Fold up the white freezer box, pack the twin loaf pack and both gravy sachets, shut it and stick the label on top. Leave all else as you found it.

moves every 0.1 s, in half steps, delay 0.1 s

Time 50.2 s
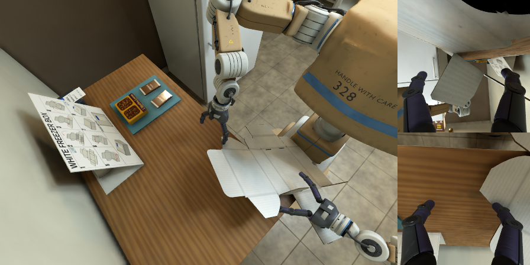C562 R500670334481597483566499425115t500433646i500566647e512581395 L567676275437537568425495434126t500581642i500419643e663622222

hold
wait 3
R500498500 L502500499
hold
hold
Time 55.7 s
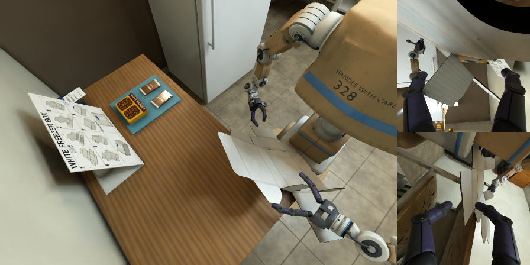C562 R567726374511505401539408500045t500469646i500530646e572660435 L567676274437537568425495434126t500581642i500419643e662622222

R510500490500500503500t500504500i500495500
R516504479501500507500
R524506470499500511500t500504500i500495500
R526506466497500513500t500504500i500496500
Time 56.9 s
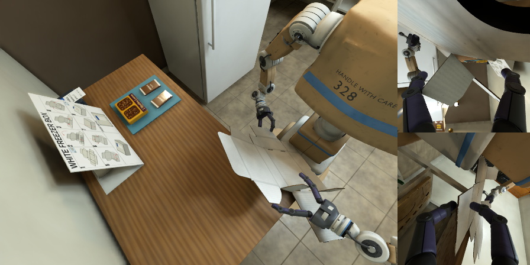C562 R577729361510505401553415501026t500477646i500521646e575664429 L567676274437537568425495434126t500581642i500420642e662622222

Ri500496500
Rt500505500i500496500
Rt500505500i500496500
Rt500505500i500496500
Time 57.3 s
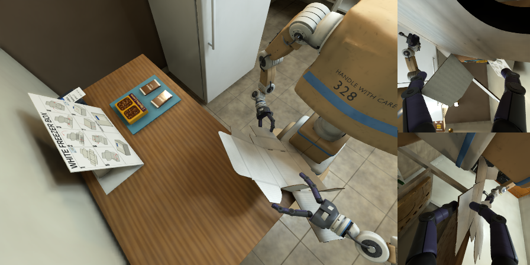C562 R577729361510505401553415501019t500482646i500518646e575664429 L567676274437537568425495434126t500581642i500419642e662622222

Rt500505500i500496500
Rt500505500i500496500
Rt500505500i500496500 Li500501501
Rt500505500i500496500
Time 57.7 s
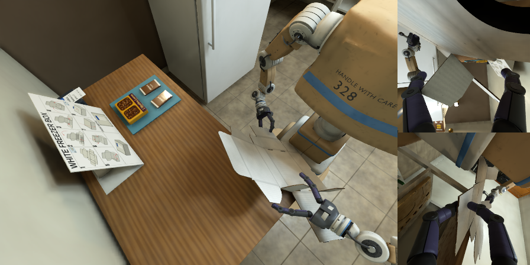C562 R577729361510505401553415501009t500488646i500514646e575664429 L567676274437537568425495434126t500581642i500419642e662622222

Rt500505500i500496500
Rt500504500i500495500
Rt500502499i500497499
Rt500506497i500491496
Rt500510495i500485493
Rt500510494i500485492 Li500502500
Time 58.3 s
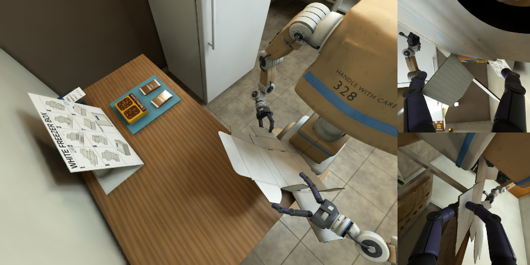C562 R577729361510505401552415501001t500493646i500510647e575664429 L567676274437537568425495434126t500581642i500419643e662622222

Rt500511495i500484493
hold
hold
Li500499500
hold
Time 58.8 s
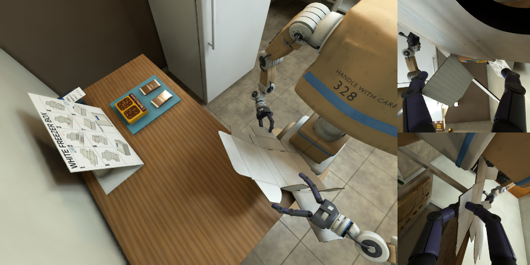C562 R577729361510505401552415501000t500494646i500509646e575664429 L567676274437537568425495434126t500581642i500420643e662622222

Li500499500
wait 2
L506494498
L509492495
L516488492
L521486491
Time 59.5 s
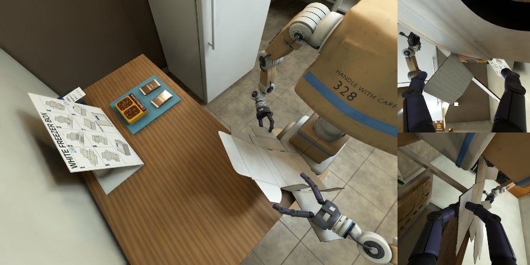C562 R577729361510505401552415501000t500494646i500509646e575664429 L568675273437537568425495434126t500581642i500419643e663621221

L522482489
L523482487t500495504i500505503
L532474479t500489504i500511504
L544466472t500489504i500511504
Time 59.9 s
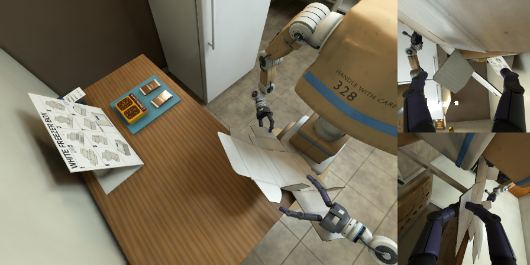C562 R577729361510505401552415501000t500494646i500509646e575664429 L572672271437537568426495433126t500579644i500421644e668619220

L555458463t500491501i500510502
L563454456t500497500i500513500
L569452451502500499500t500498500i500512500
L569456449503498495500t500491500i500511500
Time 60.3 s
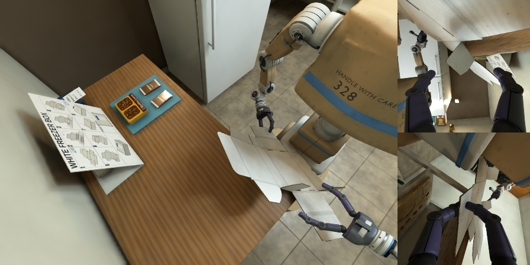C562 R577729361510505401552415501000t500494646i500509646e575664429 L584664263436537568426495433114t500568646i500437647e680613218

L571468442510496484500i500512500
L570484434515492475500t500491500i500512500
L571500429522488467500t500493500i500512500e538476505
L571510426527486460500t500493500i500512500
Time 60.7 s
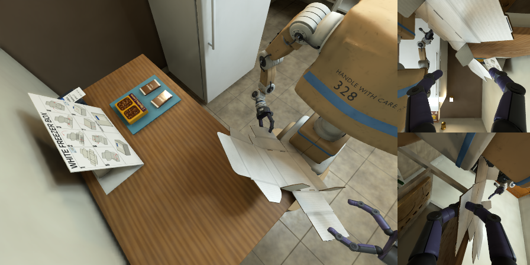C562 R577729361510505401552415501000t500494646i500509646e575664429 L598659250438540567430509429090t500558646i500451647e693608219

L570516424529486456500t500492500i500512500
L567518427527486457500t500492500i500511500
L558526435525486458500t500491500i500505500
L542536445524486460500t500491500i500504500
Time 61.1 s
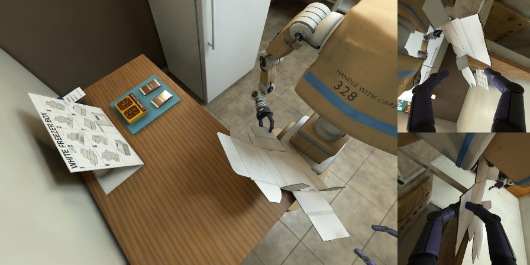C562 R577729361510505401553415501000t500494646i500509646e575664429 L612663235442544569445541428067t500548646i500464647e697604220

L522550461521488465500t500491500
L504560476517490470500i500501500
L491564489514492476500t500492499i500514497
L485562494512494480500t500496500i500501500
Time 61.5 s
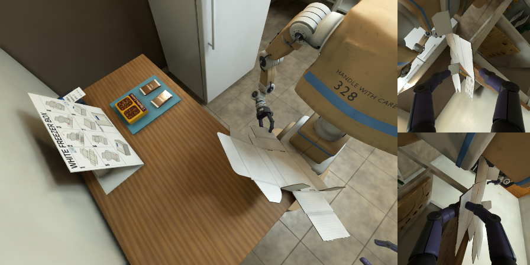C562 R577729361510505401553415501000t500494646i500509646e575664429 L616674228447546571462563432055t500538646i500467647e690607218

L486552499507494484500t500491499i500510498
L489538499504494489500t500499500i500494501
L496520501502496493500t500501500
Li500493501
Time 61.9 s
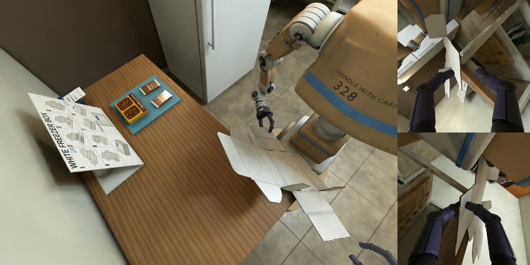C562 R577729361510505401553415501000t500494646i500509646e574664429 L614684227449547572471570434043t500531646i500472646e680613218

hold
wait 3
L498496501
hold
hold
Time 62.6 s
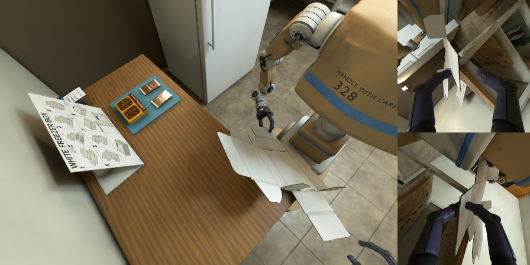C562 R577729361510505401553415501000t500494646i500509646e575664429 L614685227449547572472570434050t500534646i500467646e679614218

hold
L497500515t500490500i500505500
L494504528
L492508538502498499500t500495500i500505500
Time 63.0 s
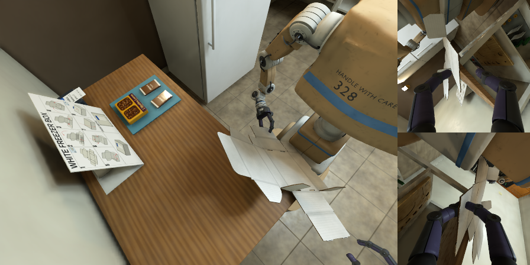C562 R577729361510505401553415501000t500494646i500509646e575664429 L613685228449547572472570434043t500529646i500469646e679614218

L490510544t500497500i500505500
L490510547500498497500i500505500
L488508546500498497500t500499500i500501500
L490508542t500495499i500506499
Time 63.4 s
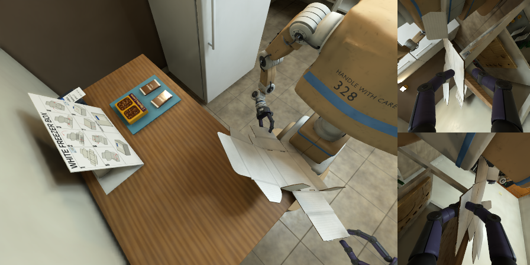C562 R577729361510505401552415501000t500494646i500509646e575664429 L611687237449548572474571435033t500524646i500475646e683616219

L492506535502500499500t500499500i500501500
L497504521t500496499i500506499
Lt500502501i500500501
hold
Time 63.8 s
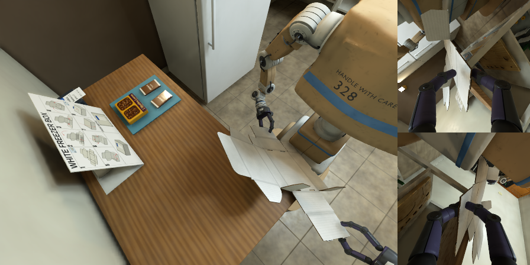C562 R577729361510505401552415501000t500494646i500509646e575664429 L609689242449547572475572435026t500521645i500479646e685618219

L501496502t500496501i500504501
Lt500495500i500505500
Lt500494500i500506500
Lt500494500i500506500
Lt500494500i500506500
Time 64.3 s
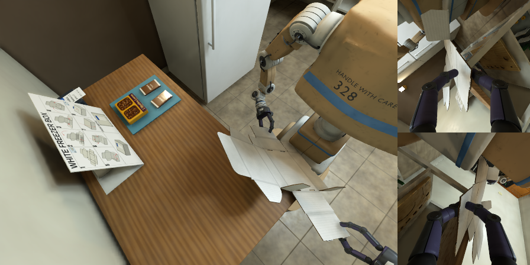C562 R577729361510505401553415501000t500494646i500509646e575664429 L609689242449547572475572435019t500517646i500482647e685618219

Lt500494500i500506500
Lt500494500i500506500
Lt500494500i500506500
Lt500494500i500506500
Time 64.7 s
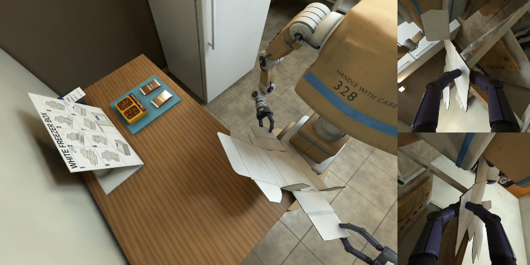C562 R577729361510505401552415501000t500494646i500509646e575664429 L609689242449547572475572435005t500510646i500489647e685618219

Lt500497498i500504498
Lt500494496i500510495
Lt500490494i500516491
Lt500489495i500517492
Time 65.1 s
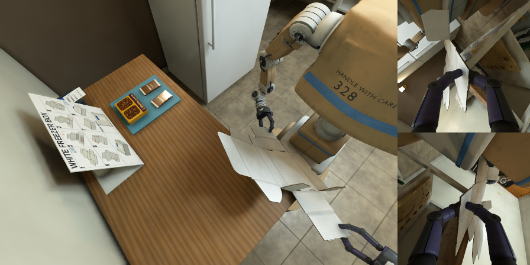C562 R577729361510505401552415501000t500494646i500509646e575664429 L609689243449547572475572435000t500508646i500491647e685618219

hold
hold
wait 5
R498492501 L499494498502498499500
R496484498502498499500 L495490497
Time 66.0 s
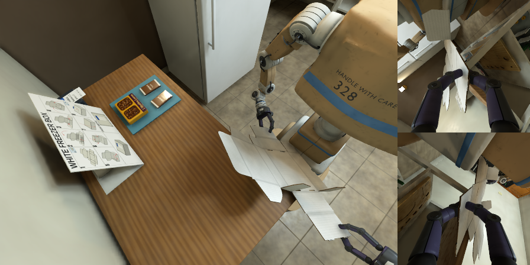C562 R577729361510505401553415501000t500494646i500509646e575664429 L609689243449547572475572435000t500507646i500492646e685618219

R493474498503498497500 L492486494503500497500
R490466498506498495500 L490482490505500493500
R490458498508498494500 L488482489506498492500
R486450496508498491500 L486482486509496492500
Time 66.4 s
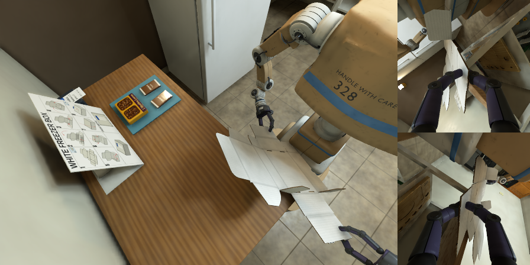C562 R575724360512508401550414499000t500494646i500509646e567660434 L607686241450547573478575437000t500507646i500492646e683618219

R483446496510496490500 L489484486511496491500
R481442495512494490500 L490486485512496490500
R478438495512494490500 L492488484514494489500
R474436493514492489500 L493490485515492487500
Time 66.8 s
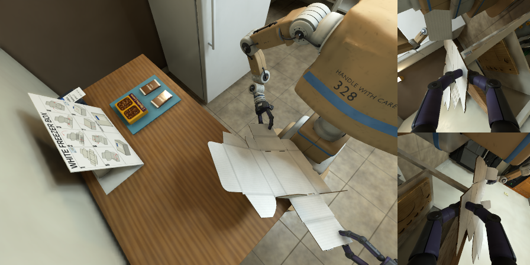C562 R572713359515515402545411493000t500494646i500509646e552649439 L605684237451544576484581443000t500507646i500492646e678617219

R471440493514490489500 L497494487515492490500
R468440493515490487500 L500496487517492489500
R467440491515490487500 L502500490517490489500
R466444489515488487500 L505502491515488487500
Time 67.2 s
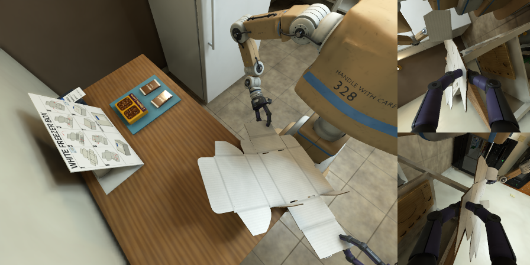C562 R566702357522525406537408485000t500494646i500510646e539634442 L604683235450539578494588453000t500507646i500492647e673618219

R464450488515488487500 L509504495515488487500
R460454486514488489500 L510506497515488487500
R462460485514486489500 L512506498514488489500
R462464485514486489500 L514506499512488490500
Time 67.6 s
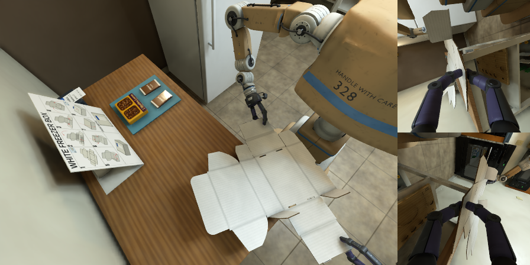C562 R559692354531532411531408477000t500494646i500510646e533619444 L605684234447535577506593463000t500507646i500492647e672621220

R459468485514488489500 L517506502512488490500
R460474483511488491500 L517506504514488491500
R459478482509490492500 L518504506511488491500
R460480483509492492500 L518502506508488494500
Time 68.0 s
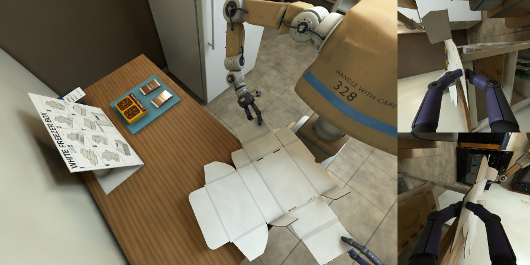C562 R552687350541537417527408472000t500494646i500510646e530613443 L607686234443531576515595472000t500507646i500492647e676624221

R463484484508494494500 L516500507506488495500
R465486482505494496500 L516498507505488496500
R468490483 L515496506503488497500
R472494484502498499500 L516496507500490500500
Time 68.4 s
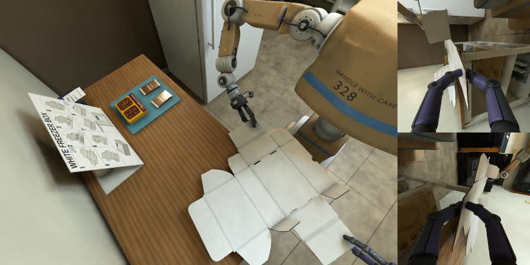C562 R544684346546539420524408469000t500494646i500510646e528613441 L610686235438530572521595478000t500507646i500492647e684626222

R475496485 L516496507500490500500
R476496486 L516496507500490500500
R476496486 L515498509500490500500
R476498486 L515498509498490501500
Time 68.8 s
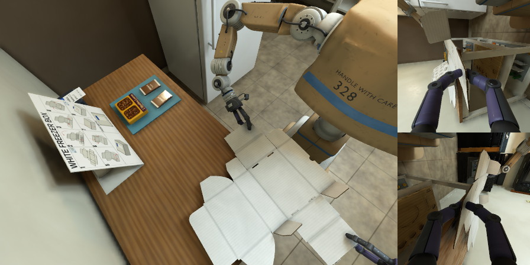C562 R539684343547539421524408468000t500494646i500510646e527616438 L612686237433530568523595480000t500507646i500492647e693628224

R477500488 L515498509498490501500
R480500488 L512500508498492501500
R481498490 L511500507500492500500
R481500490 L511500507500492500500
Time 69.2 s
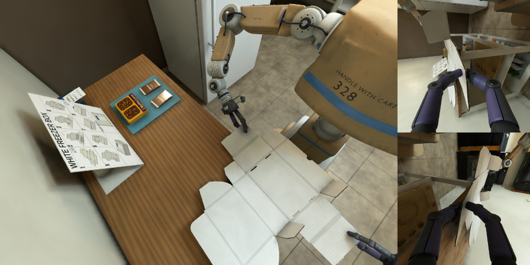C562 R535684340547539421524408469000t500494646i500510646e526618436 L614687238429530563524595481000t500507646i500492647e700629226

R485500491 L511500507
R486500493 L509500505498494501500
R489500493 L508500504
R491500495 L508500504500496500500
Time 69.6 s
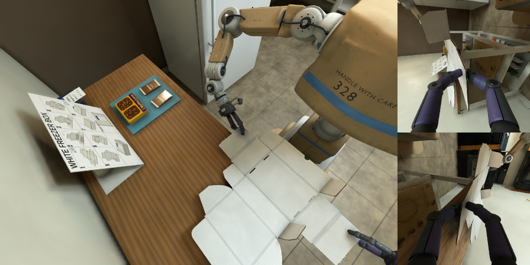C562 R532685338547539421524408469000t500494646i500510646e525620434 L616687240426530560525595482000t500507646i500492647e705629228

L505498503500498500500
R496498501500498503500 L504498502
hold
R500498503500500500500
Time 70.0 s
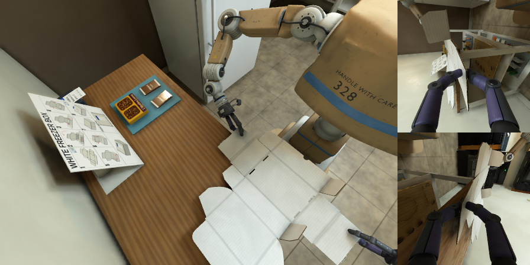C562 R530685337547540421525408469000t500494646i500510646e524621432 L616687240425530559525595482000t500507646i500492647e706629229

L503498500
hold
R500498503t500507496i500488494
Rt500502499i500496498
Rt500499500i500501500
Rt500497500i500503500
Rt500495500i500505500
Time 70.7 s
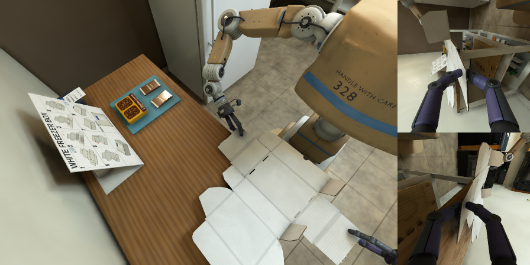C562 R530685337547539421524408469001t500493646i500511647e524621432 L616687240425530559525595482000t500507646i500492647e706629229

Rt500489500i500509500
Rt500491500i500505500
Rt500495500
R503498503t500496500i500502500
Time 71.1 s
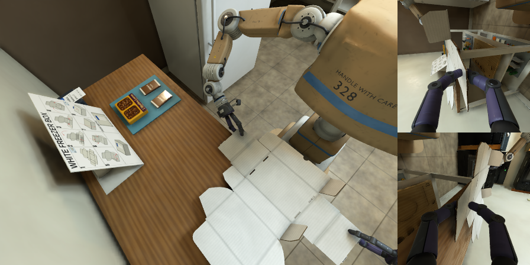C562 R530685337547539421524408469017t500483646i500518647e524621432 L616687240425530559525595482000t500507646i500492647e706629229

R496498511
R491496520i500502500 Li500517491
R484496528
R483496532
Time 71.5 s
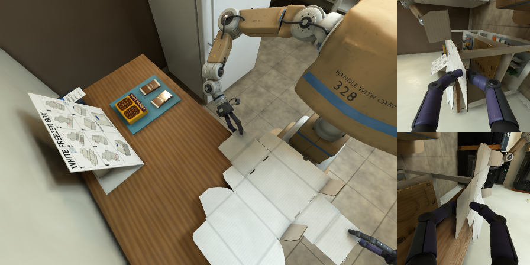C562 R529685339547540421525408469023t500480646i500519647e524620433 L616687240425530559525595482000t500507646i500492647e706629229

R481496534
R483492532501500502500t500495500i500506500
R488484526504500505500t500483500i500518500
R492474519508498506500t500472500i500529500
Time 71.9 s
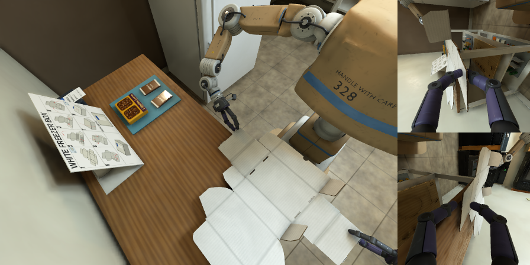C562 R525685345547540421525408468025t500478646i500521647e525618435 L616687240425530559525595482000t500507646i500492646e706629229

R499458506512498508500t500465500i500536500
R505444493517498512500t500473500i500531500
R514424476528498521500t500481499
R525414458537496529500
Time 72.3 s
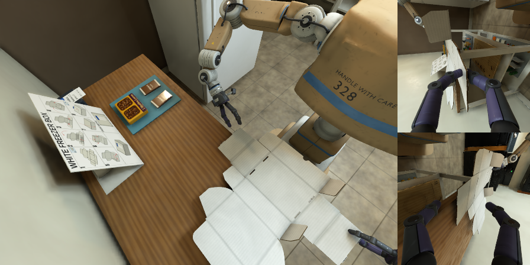C562 R524677347545549425530413461098t500442647i500557648e526611438 L616687240425530559525595482000t500507646i500492646e706629229

R537434431542496533500i500503499e457500442
R546464408542496533500t500499500e430528379
R551484386542496533500t500501500e417528317
R556492376542496533500e428492270
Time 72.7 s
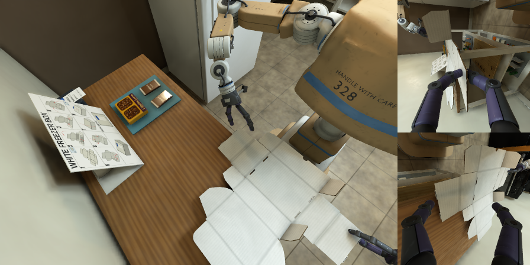C562 R530666335533575443548435441116t500433646i500566647e519610428 L616687240425530559525595482000t500507646i500492646e706629229

R561496375544496534500e459438242
R562498377545498536500e505400238 Le499496498
R563508381541498534500e556386253
R561522385535498530500e600402275
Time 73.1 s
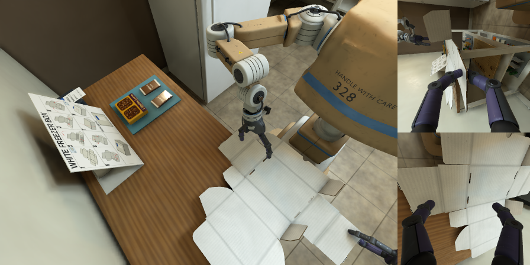C562 R541666310515594469561467428115t500434646i500566646e511601380 L616688240425530559525595482000t500507646i500492646e706629229

R560544399527498524500e619434320
R559558408520498518500e628464351
R547566431513500513500e609506393
R538558445508500506500
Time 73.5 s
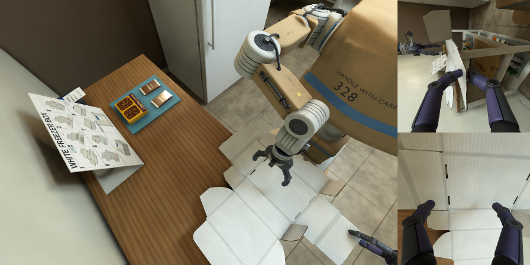C562 R553674289497599490565495425115t500434646i500566646e533586342 L616688240425530559524595482000t500507646i500492646e706628229

R524550470503500503500
R515546487
R507536496
R504524502
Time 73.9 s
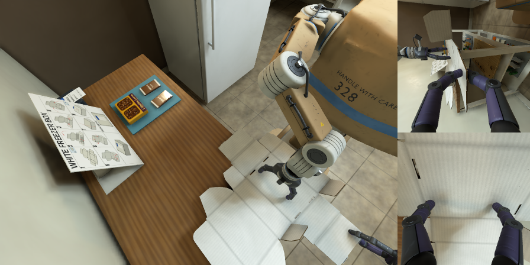C562 R558685281493600495565501424115t500434646i500566646e545592331 L616688240425530559525595482000t500507646i500492646e706628229

R503514503
hold
R501512504502500499500
Ri500500501
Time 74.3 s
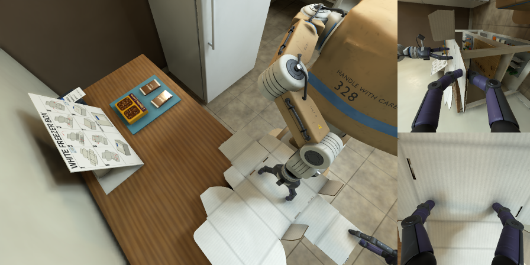C562 R558687281493600494566500424115t500434646i500566646e545594331 L616687240425530559524595482000t500507646i500492646e706628229

hold
Lt500493497i500512495
Lt500498499i500504498
Lt500501500i500499500
Lt500503500i500497500
Ri500499501 Lt500505500i500495500
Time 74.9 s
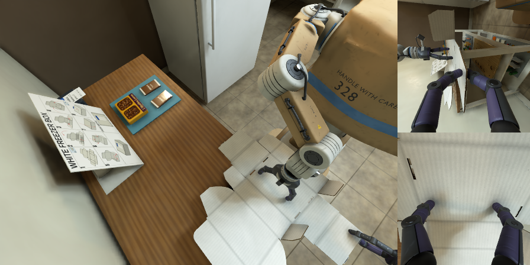C562 R558687281493600494566500424115t500434646i500566646e545594331 L616688240425530559525595482001t500508646i500491647e706628229

Lt500510500i500491500
Lt500508500i500494500
Lt500504500
Rt500500501
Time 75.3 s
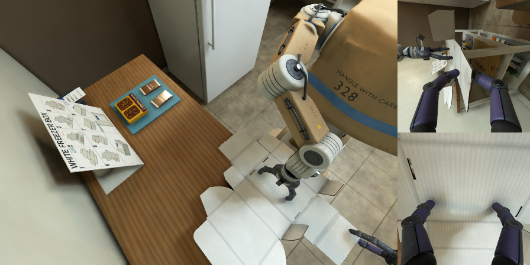C562 R558687281493600494565500424115t500434646i500566646e545594331 L616688240425530559525595482018t500518646i500484647e706628229

hold
L501498502t500506500i500494500
L509496495t500511500i500489500
L517496489
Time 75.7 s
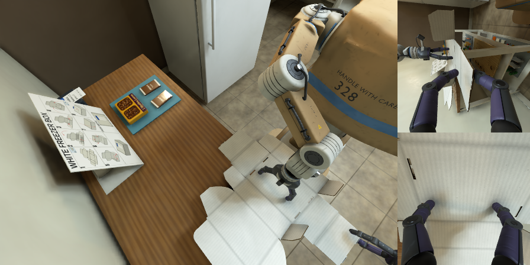C562 R558687281493600494565500424115t500434646i500565647e545594331 L617688240425530559525595482024t500521646i500481647e706628229

L526496481
L532496476i500497500
L535496474
Rt500501500i500500501 L534494475498500501500t500502500i500497500
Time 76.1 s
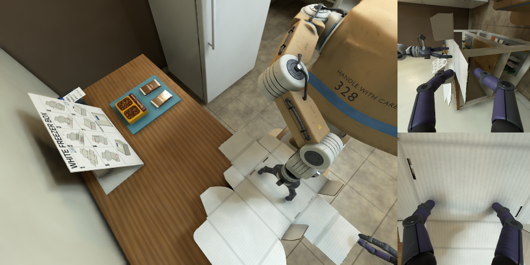C562 R558687281493600494565500424115t500434647i500566647e545594331 L622687235425530559525595482040t500528646i500472647e707626228

L523490484494504502500
L509484492491506505500t500505500i500495500
L499478498485510507500t500505500i500495500
L496474501482514510500t500505500i500495500
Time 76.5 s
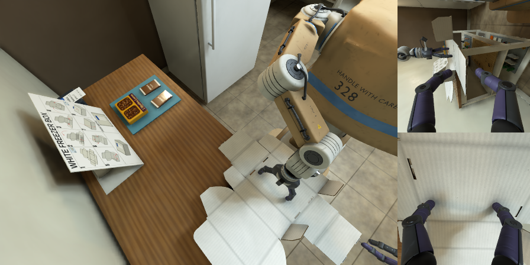C562 R558687281493600494565500424115t500434646i500566647e545594331 L626686232426531560522595477047t500532646i500469647e708624228

L496470501480516511500t500506500i500494500
L494470502480516511500t500505500i500495500
L494472502480514511500t500506500i500493500
Ri500499500 L494472502480514511500t500505500
